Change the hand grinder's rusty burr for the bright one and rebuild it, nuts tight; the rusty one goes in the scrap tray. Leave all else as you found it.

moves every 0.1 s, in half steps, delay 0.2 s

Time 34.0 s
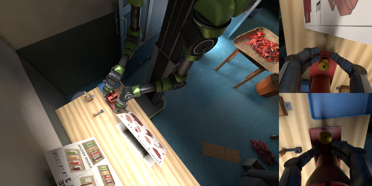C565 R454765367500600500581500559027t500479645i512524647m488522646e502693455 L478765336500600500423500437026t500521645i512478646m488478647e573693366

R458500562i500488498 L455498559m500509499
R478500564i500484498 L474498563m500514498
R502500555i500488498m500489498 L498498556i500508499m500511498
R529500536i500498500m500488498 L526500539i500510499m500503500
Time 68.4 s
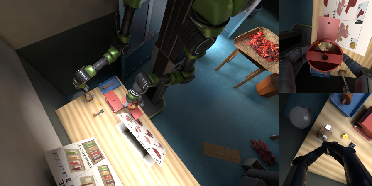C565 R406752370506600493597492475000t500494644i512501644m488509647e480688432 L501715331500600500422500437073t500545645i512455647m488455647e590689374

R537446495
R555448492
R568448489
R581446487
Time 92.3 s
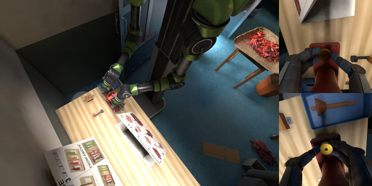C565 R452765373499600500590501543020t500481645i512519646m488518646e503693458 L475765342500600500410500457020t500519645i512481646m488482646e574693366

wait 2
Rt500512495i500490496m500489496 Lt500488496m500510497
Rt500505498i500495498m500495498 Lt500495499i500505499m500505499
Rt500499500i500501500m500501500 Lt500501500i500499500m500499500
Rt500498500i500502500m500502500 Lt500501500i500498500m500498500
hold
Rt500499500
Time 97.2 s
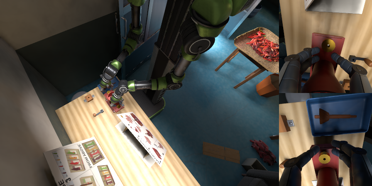C565 R448765379500600500581500559026t500479645i512522646m488522647e505693461 L470765347500600499422500437025t500520645i512478647m488478647e568693364

R542498438 L547500441t500502500i500508498
R554498454m500487497 L557500457i500515497
R555498477i500494499m500488497 L558500482i500514497
R548498506i500490498m500496499 L549502511i500505499m500512498
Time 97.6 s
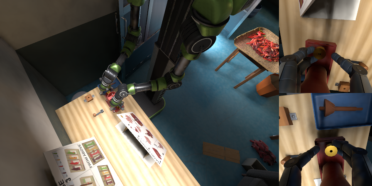C565 R451765371500600501581499559034t500478645i512530648m488527648e502693456 L474765339500600501422500437035t500523645i512473647m488469648e572693366

R530500538i500494499m500501500 L528500540i500499501
R508498561i500498500m500502501 L505498560m500502500
R481498568 L478498564m500499500
R460500561i500501500 L457498560
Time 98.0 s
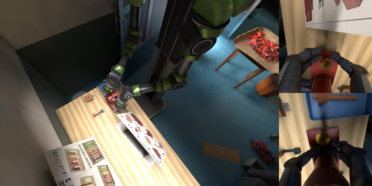C565 R458765370500600500581500559026t500477645i512521646m488521646e504693461 L480765339500600500422500437026t500523645i512480646m488480646e578692366

R447504551i500501500 L442500545t500491499
R445502529t500513498 L445500523t500486498
R458498495t500511498 L457498489t500490498
R472498462t500503499 L475498459t500498500
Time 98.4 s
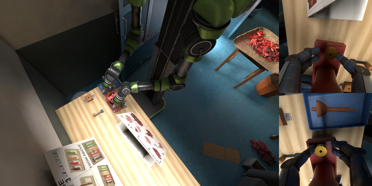C565 R451765378500600500581500559032t500473646i512522646m488522647e507692464 L474765347500600500422500437031t500526646i512479647m488478646e571693364

R495498440t500499500 L501500442t500502500
R520500433 L524500434
R542498438 L547502441
R554498452m500488498 L555500456i500514497
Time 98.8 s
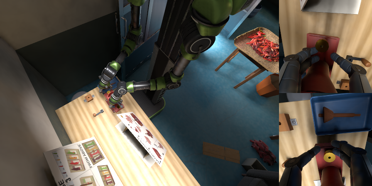C565 R447765375500600501581499559031t500478645i512522646m488531648e503693457 L470765343500600500422500437032t500522645i512467649m488478646e568693365

R555498477t500499500i500494499m500488497 L556500481i500514497m500508499
R548498506i500490498m500496499 L550502509i500505499m500512498
R535500523i500494499m500501500 L535500523i500499500
Ri500499500m500502501 L520498523m500502500
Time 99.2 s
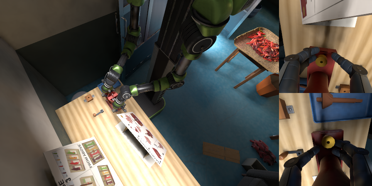C565 R455765368500600500581500559028t500477645i512524647m488520646e503693457 L478765336500600500422500437028t500523645i512480646m488476647e576693366

Lm500499500
hold
hold
Lm500499500
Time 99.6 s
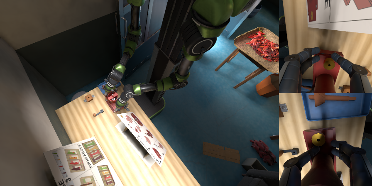C565 R459765371500600500581500559028t500477645i512521646m488522647e504693460 L481765339500600500422499437027t500523645i512478646m488479646e578692366

hold
hold
R499498518 L497498518
R490498541 L486498540
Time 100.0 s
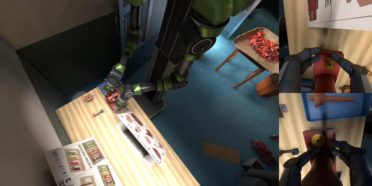C565 R458765371500600500581500559028t500477645i512522646m488522647e504693460 L481765339500600500422500437028t500523645i512478646m488478646e578692367

R475498555 L469500553
R457500560 L451500556t500498500
R444502554t500507499 L442500547t500491499
R443504535t500512498 L444498527t500487498
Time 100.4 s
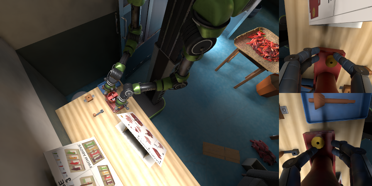C565 R457764373500600499580501560036t500469647i512522646m488522647e506693463 L479765343499600500423499436038t500533647i512478646m488478646e576693365

R457500497t500511498 L457496491t500490498
R474498461t500503500 L475498459t500498499
R498498439t500499500 L500500437t500502500
R521500431 L525502432
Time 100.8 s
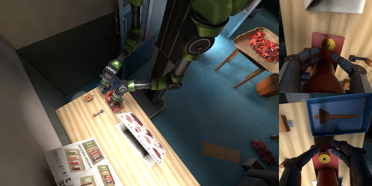C565 R448765379500600499581500559026t500479645i512522646m488522647e505693461 L470765347500600499422500437025t500520645i512478646m488478646e568693365

R542498438t500498500 L547502441i500508499
R552498453m500488498 L556500459i500515498
R555498477m500489497 L556500481i500515498m500509499
R548498506i500490498m500497499 L547500510i500505499m500512498
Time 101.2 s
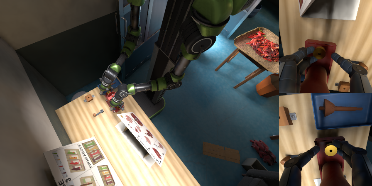C565 R451765371500600501581500559034t500477645i512530648m488526648e502693456 L474765339500600501422500437036t500523645i512472647m488468648e571693365

R530500538 L528500540i500499500
R508498561i500498500m500502501 L505498560m500502499
R481498568i500501500 L480498565m500499500
R460498561i500501500 L457498560
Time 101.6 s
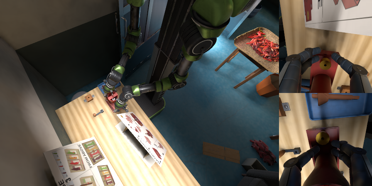C565 R458765370500600500581500559027t500477645i512521646m488521646e504693461 L480765339500600500422500437026t500523645i512480646m488480646e578692366

R447504551t500507499 L444500546t500491499
R445502529t500513498 L445500523t500487498
R458500495t500512498 L457498489t500490498
R472498462t500503499 L475498459t500498499
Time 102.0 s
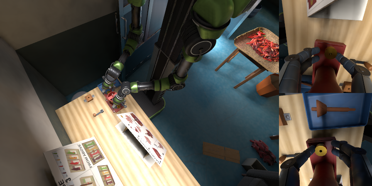C565 R452765378500600500581500559032t500473646i512522646m488522647e507692464 L474765347500600500422500437030t500526646i512478646m488479646e571693364

R497498441t500499500 L500500439t500501500
R520500433 L524500434t500503501
R542498438m500494499 L547500441i500508499
R554498454t500499500m500488497 L557500457i500515497
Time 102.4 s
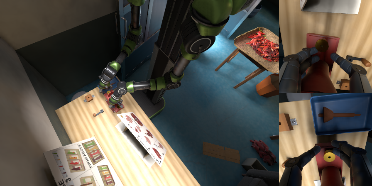C565 R448765375500600500581499559031t500478645i512522646m488531648e503693457 L470765343500600500422500437032t500522645i512467648m488478646e568693365

R555498477i500494499m500489497 L558500480i500516497m500507499
R550498507i500490498m500497499 L550500509i500506499m500512498
R530500538m500501501 L528500540i500500501
R508498561i500499500 L505498560i500497501m500502500
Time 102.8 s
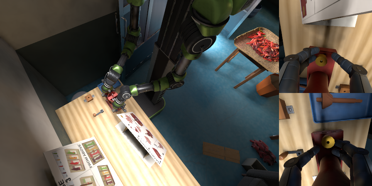C565 R455765368500600500581500559028t500477645i512524647m488520646e503693457 L478765336500600500422500437028t500523646i512480646m488475647e576693366

R481498568 L478498564m500499500
R460500561 L457498560
R444504552t500507499 L437498548t500493499
R442504532t500513498 L439500527t500487498
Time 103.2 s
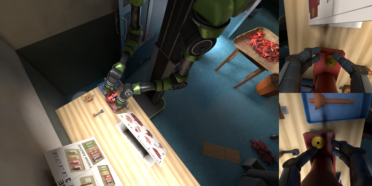C565 R457764373500600499580501560037t500468647i512521646m488522647e506693463 L480765342500600499423499436036t500532647i512479647m488479647e576693365

R454500499t500512498 L454498492t500489497
R472496462t500503499 L474498461t500498499
R498498439t500499500 L502500440
R523498432 L525500432t500503501
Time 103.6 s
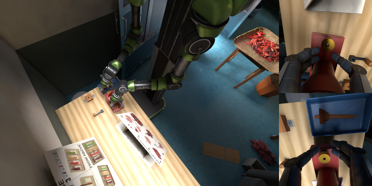C565 R448765379500600500581500559026t500479645i512521647m488522647e505693461 L470765347500600499422500437025t500521645i512478647m488478646e568693364

R542498438 L548502437
R554498452m500488498 L558500455i500515497
R558498476m500488497 L561500479i500517496m500505499
R551498505i500491498m500496499 L550500507i500507499m500512498
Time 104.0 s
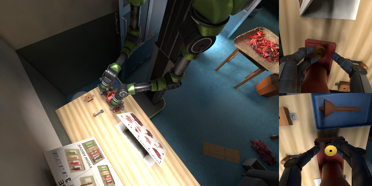C565 R451765371500600501581499559033t500478645i512529648m488527648e502693456 L473765339500600501423500437037t500523645i512470648m488469648e571693365

R530498538i500494498m500501500 L528500538i500500501m500509498
R508498561i500498500 L505498560m500503500
R481498568i500500501 L478496566i500498500m500499500
R458500562 L457498560
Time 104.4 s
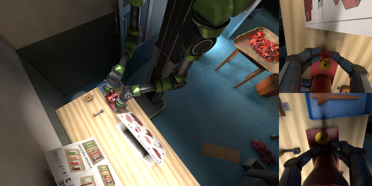C565 R458765370500600500581500559026t500478645i512521646m488521646e504693461 L480765339500600500422500437026t500523646i512480647m488480646e578692366

R444504552i500501500 L442500545t500491498
R441504534t500512498 L442500524t500487497
R457500497t500512498 L457498491t500490498
R474498463t500502499i500502500m500502500 L474498461t500501500i500498500m500498500
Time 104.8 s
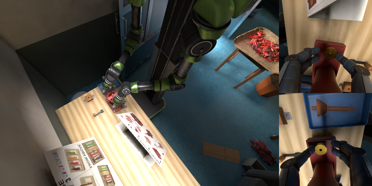C565 R452765378500600500581500559032t500473646i512522647m488522646e507692464 L474765347500600500422500437031t500526646i512478646m488478646e571693364

R501500454t500497500 L505500456
R531502466 L533502468m500498500
R539500481500492500500 L543502482498494499500
R530498490499480502500m500494499 L531500493500486500500i500508499
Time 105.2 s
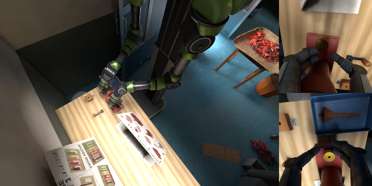C565 R448765376500600500581500559032t500477645i512523647m488529647e504693459 L470765344500600500422500437034t500524645i512469648m488477646e569693365

R515498498500470500500 L515498498500478500500i500506499
R506498502500466500500m500499500 L506498502498474499500i500502500
R501500502500472500500 L501500502498478499500
Li500499500
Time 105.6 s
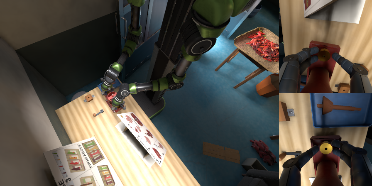C565 R452765373500600501574500567031t500475645i512524647m488524646e505693460 L475765341500600500428500431031t500525645i512477646m488476646e571693365

hold
R502498501
hold
hold
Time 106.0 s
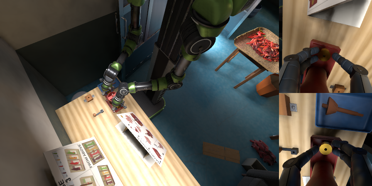C565 R452765373500600501567500574031t500475645i512524647m488524646e505693460 L474765342500600499433500426032t500525645i512476647m488476646e571693365

hold
Rt500501500i500498500m500499500 Lt500499500i500501500m500501500
Rt500504500i500495500m500495500 Lt500495500i500505500m500505500
Ri500495500
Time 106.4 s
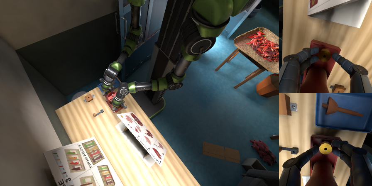C565 R452765373500600501567500574031t500475645i512523647m488524646e505693460 L475765342500600499433500426031t500524645i512476646m488476646e571693365

Rt500504500i500494500m500495500 Lt500495500i500505500m500505500
Rt500499500i500494500m500495500 Lt500495500i500499500m500505500
Ri500499500m500495500 Lt500498499i500502499m500502499
Rt500508497i500493497m500495498 Lt500486494i500512496m500511496
Rt500522492i500485494m500487495 Lt500477489i500520493m500517493
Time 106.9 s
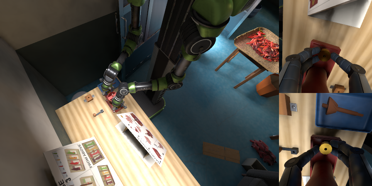C565 R452765373500600501567500574024t500477646i512519647m488518647e505693461 L475765342500600499433500426024t500520646i512479647m488480647e571693365

Rt500529487i500479491m500481492 Lt500478490
R502498501498508499500t500523491i500482493m500485494 L501496502500508500500t500477489i500520492m500518493
R501498502498520499500t500524489i500480491m500482492 L501496502499520502500t500475487i500522491m500520492
R503498503500530500500t500526487i500477490m500480491 L501496502499530502500t500472485i500525489m500523490
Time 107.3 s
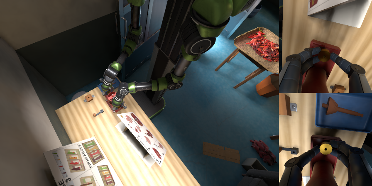C565 R452765373500600500568500574020t500480645i512518647m488517646e505693460 L474766341500600500433500426020t500518644i512480646m488482646e571693365

R501498502500534500500t500529485i500476489m500478490 L501496502499536502500
R501498502500536500500i500475489m500477490 L501496502500538500500
R501498502499538502500t500529485 L502496501500538500500t500472485
R503498503499538502500i500476489m500477489 L502496499500538500500
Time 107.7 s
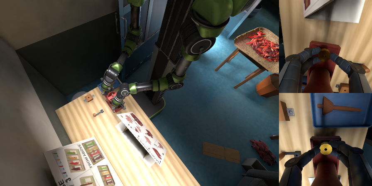C565 R452765373500600500579500561019t500481644i512517646m488517646e504693460 L474766342500600500421500439019t500517644i512480646m488483646e572693365

R504498501499538502500 L502498499499538502500i500526489m500520491
R502498501500530500500 L502498499499530502500
L502496499499520502500
hold
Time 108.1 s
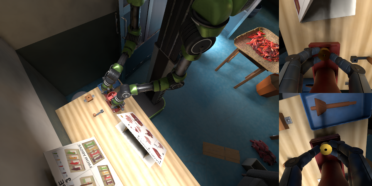C565 R452765373500600500590500544019t500481644i512516646m488517646e503693458 L474766342500600500411500455018t500517644i512479646m488484645e573693366

hold
hold
Lt500473486i500528488
hold
hold
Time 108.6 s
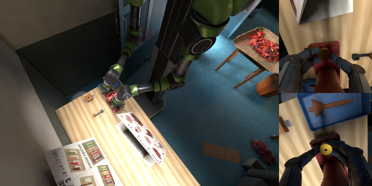C565 R452765373500600500591500542019t500481644i512516646m488517646e503693458 L474766342500600500409500459018t500517644i512479646m488484645e574693366

R504498501
R506496500
hold
hold
R502498501500500500500 L502498501500500500500
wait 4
R502498501500500500500 L502498501500500500500
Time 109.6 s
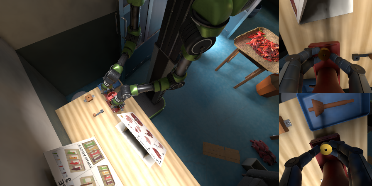C565 R452765373500600500591500542019t500481644i512516646m488517646e503693458 L474766342500600500409500458018t500517644i512479646m488484645e574693366

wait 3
Rt500518493i500486495m500485494 Lt500483493i500518494m500512496
Rt500503499i500497499m500497499 Lt500497499i500503499m500502499
Rt500499500i500501500m500501500 Lt500501500i500499500m500499500
Rt500498500i500502500m500502500 Lt500502500i500498500m500498500
Rt500497500i500503500m500503500 Lt500503500i500497500m500497500
Rt500494500i500508500m500507500 Lt500506500i500495500m500492500
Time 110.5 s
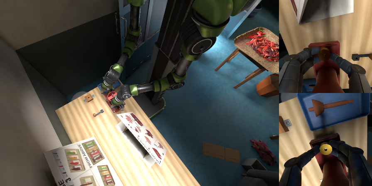C565 R452765373500600500591499542023t500479645i512518647m488519646e503693458 L474765342500600500409500458022t500519644i512477647m488483646e573693366

Rt500493501i500509500m500507500 L502500501t500507501m500491500
Rt500496501i500506500 Li500498500
hold
Lt500502501m500499501
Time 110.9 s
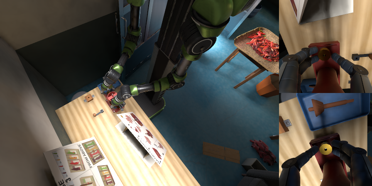C565 R452765373500600500591499542036t500472645i512526647m488525646e503693458 L474766342500600500409500458035t500525645i512472647m488475646e573693366

R502492501500502500500 L502492501500498500500i500501500
R504476501 L502474499498490499500
R501462498 L505456497498482501500
R490454491499498502500 L507440498499474502500
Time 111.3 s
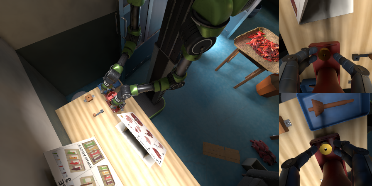C565 R452764373500600500591499542038t500472646i512527647m488527646e503693458 L474764342500600500410500457038t500528646i512473647m488473647e574693366

R470458480499494502500 L511428497500470500500
R445472462500486500500 L518416495500472500500
R422486447500480500500 L524404489500478500500
R406498431500476500500 L530390484500482500500
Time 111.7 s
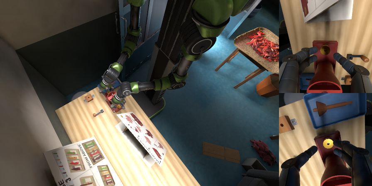C565 R448758371500600500590500544038t500472646i512527647m488527646e502693455 L476754341499600500417499444038t500528646i512473647m488473647e576693366

R411508421500476500500 L532376478
R439522406500480500500 L530366478501492498500
R475538398499486502500 L527366475
R511548395 L523378467
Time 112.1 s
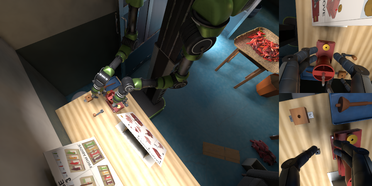C565 R434759358501600501583499555038t500472646i512527647m488527646e493692441 L480735338499600500422499437038t500528646i512473647m488473647e578692367

R531554405 L519398458503500497500
R535558425 L514424448514498496500
R528558448 L509448438525494493500
R517550472 L504468426536492492500
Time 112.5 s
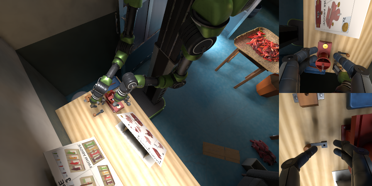C565 R436768342500600501581500558038t500472646i512527647m488527646e488688427 L483718332500600502423502437038t500528646i512473647m488473647e573693367

R510538488498498499500 L502484417542490492500
L502494411545490491500
R503510503 L501500406545490491500
L502502404545490491500
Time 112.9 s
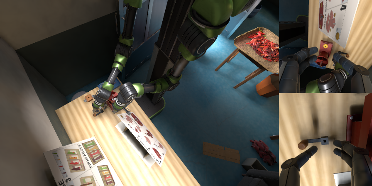C565 R438775339500600501581500558038t500472646i512527647m488527646e486686421 L483714320504597524426519435038t500528646i512473647m488473647e560693361

L504504405544490493500
L503504409542490492500
L503502421538492493500
L502502440529494494500
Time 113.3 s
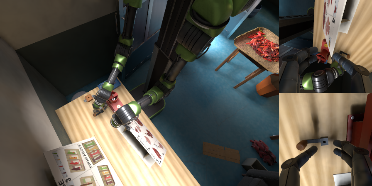C565 R439775339500600500581500559038t500472646i512527647m488527646e486686422 L484715305507587548432539439038t500528646i512473647m488473647e548690347

L502500459520496498500
hold
L502498494504498499500
hold
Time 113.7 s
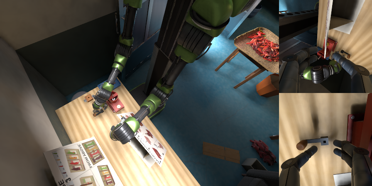C565 R439775339500600500581500559038t500472646i512527647m488527646e487686422 L484715296507579560434549443038t500528646i512473647m488473647e544687337

hold
hold
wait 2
R499500502
R497500503 L499498504
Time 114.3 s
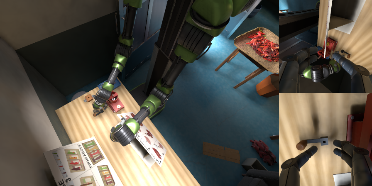C565 R439775339500600500581500559038t500472646i512527647m488527646e486686422 L484715296507579561435550443038t500528646i512473647m488473647e543686337

hold
hold
hold
R499512502 L502512515t500497500i500503500m500504500
R498524501 L503528526t500494500i500505500m500506500
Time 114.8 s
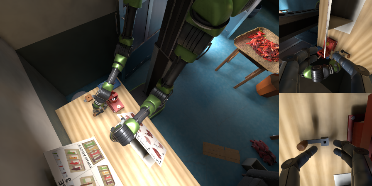C565 R438776339500600500581500559038t500472646i512527647m488527646e486686422 L483715296507579561435550443038t500528646i512473647m488473647e543686337

R498536501 L503538537i500505500m500506500
R498538499 L503540537t500497499i500503499m500503499
R499538502 L503540537t500490497i500508498m500508498
R499534502 L505538533t500496499i500503499m500503499
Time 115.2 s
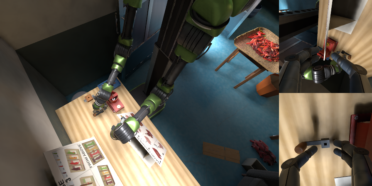C565 R438781339500600500581500559038t500472646i512527647m488527646e485685418 L484720300508579561435550443027t500523646i512478647m488479647e546688341

R501522502 L505534531t500492497i500506498m500507498
R501512502 L504528526t500504502i500498501m500498501
L504520520m500497501
Lt500505502
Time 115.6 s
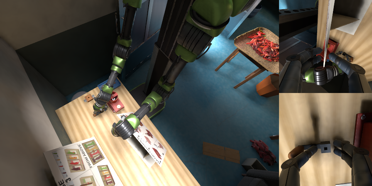C565 R438785338500600500581500559038t500472646i512527647m488527646e483683415 L484726305508579561435550443015t500516644i512483645m488484645e548690345

hold
Rt500504500i500496500m500496500 Lt500495500i500503500m500504500
Rt500505500i500495500m500495500 Li500504500
Rt500505500i500495500 Lt500495500i500504500m500505500
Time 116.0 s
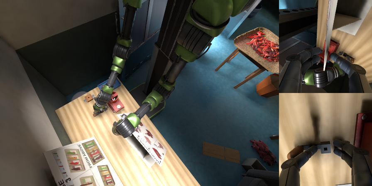C565 R438785339500600500581500559037t500472646i512526647m488526646e483683415 L485728306507579561435550443022t500520646i512481646m488481646e549690346

Rt500505500i500495500m500495500 Lt500495500i500504500m500505500
Rt500505500i500495500m500495500 Lt500495500i500504500m500505500
Rt500505500i500495500m500495500 Lt500495500i500505500m500505500
Rt500505500i500495500m500495500 Lt500495500i500505500m500505500
